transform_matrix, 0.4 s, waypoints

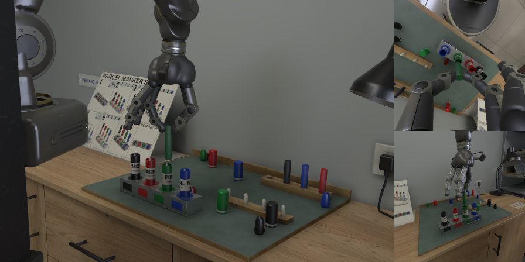R 434 -148 220, 0 6 -100, -8 99 6, 12, tips 0 -19 175, 30 95 176, 0 16 177, -30 95 176. Base. Camera -653 -564 480, 93 29 -23, 31 -95 2
matrix: -0.996 -0.084 -0.001 0.434 -0.084 0.995 0.058 -0.148 -0.004 0.058 -0.998 0.220; gripper: 0.012; thumb: 0.000 -0.019 0.175; index: 0.030 0.095 0.176; middle: 0.000 0.016 0.177; ring: -0.030 0.095 0.176
base: 0.000 0.000 0.000

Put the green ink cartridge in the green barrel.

matrix: -0.997 -0.077 -0.003 0.432 -0.077 0.995 0.060 -0.146 -0.002 0.060 -0.998 0.216; gripper: 0.001; thumb: 0.000 -0.002 0.168; index: 0.030 0.094 0.176; middle: 0.000 -0.009 0.165; ring: -0.030 0.094 0.176
